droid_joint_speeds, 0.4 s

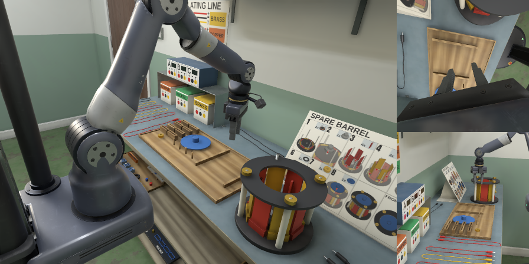R joints 2 36 83 0 61 61, 530 -18 205, 1 0 -100, -89 -45 -1, 42. Torso joints 569. Base. Camera -73 -557 605, 56 70 -45, 79 -61 4

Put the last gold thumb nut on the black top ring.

[-0.60, 0.12, 0.07, 0.01, -0.19, -0.17, 0.62, 0.000, 0.000, 0.000, 0.000]
